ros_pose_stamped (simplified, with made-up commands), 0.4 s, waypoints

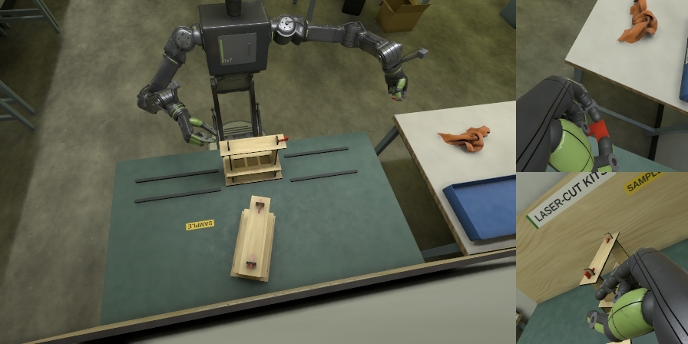R 528 -160 331, 34 89 -32, 94 -34 6, 6, tips 15 32 125, 15 61 125, 6 44 74, -10 40 66, -22 39 59. L 469 630 308, 72 9 -69, 49 -78 40, 10, tips 18 -29 107, 18 -64 108, 6 -43 67, -10 -42 60, -21 -40 54. Base. Camera 1043 -130 1050, -43 12 -89, 20 98 4
right_pose: {position: {x: 0.5282, y: -0.1597, z: 0.3314}, orientation: {x: -0.653, y: -0.481, z: -0.493, w: 0.315}}
right_gripper: {position: 0.0059}
right_thumb: {thumb_x: 0.0150, thumb_y: 0.0316, thumb_z: 0.1246}
right_index: {index_x: 0.0154, index_y: 0.0613, index_z: 0.1253}
right_middle: {middle_x: 0.0065, middle_y: 0.0438, middle_z: 0.0739}
right_ring: {ring_x: -0.0099, ring_y: 0.0401, ring_z: 0.0661}
right_little: {little_x: -0.0216, little_y: 0.0393, little_z: 0.0592}
left_pose: {position: {x: 0.4691, y: 0.6301, z: 0.3080}, orientation: {x: 0.861, y: 0.322, z: 0.383, w: 0.089}}
left_gripper: {position: 0.0099}
left_thumb: {thumb_x: 0.0180, thumb_y: -0.0287, thumb_z: 0.1065}
left_index: {index_x: 0.0176, index_y: -0.0638, index_z: 0.1078}
left_middle: {middle_x: 0.0063, middle_y: -0.0435, middle_z: 0.0675}
left_ring: {ring_x: -0.0096, ring_y: -0.0415, ring_z: 0.0598}
left_little: {little_x: -0.0210, little_y: -0.0401, little_z: 0.0544}
base: {forward: 0.0000, left: 0.0000, turn_left: 0.000}

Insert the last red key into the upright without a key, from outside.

right_pose: {position: {x: 0.5217, y: -0.1184, z: 0.3292}, orientation: {x: -0.519, y: -0.639, z: -0.506, w: 0.256}}
right_gripper: {position: 0.0061}
right_thumb: {thumb_x: 0.0149, thumb_y: 0.0318, thumb_z: 0.1246}
right_index: {index_x: 0.0154, index_y: 0.0623, index_z: 0.1253}
right_middle: {middle_x: 0.0064, middle_y: 0.0437, middle_z: 0.0739}
right_ring: {ring_x: -0.0100, ring_y: 0.0401, ring_z: 0.0661}
right_little: {little_x: -0.0212, little_y: 0.0391, little_z: 0.0597}
left_pose: {position: {x: 0.4773, y: 0.4941, z: 0.3046}, orientation: {x: 0.915, y: 0.138, z: 0.333, w: 0.180}}
left_gripper: {position: 0.0074}
left_thumb: {thumb_x: 0.0175, thumb_y: -0.0305, thumb_z: 0.1056}
left_index: {index_x: 0.0180, index_y: -0.0603, index_z: 0.1072}
left_middle: {middle_x: 0.0063, middle_y: -0.0435, middle_z: 0.0676}
left_ring: {ring_x: -0.0097, ring_y: -0.0416, ring_z: 0.0598}
left_little: {little_x: -0.0210, little_y: -0.0402, little_z: 0.0541}
base: {forward: -0.0002, left: 0.0000, turn_left: 0.000}
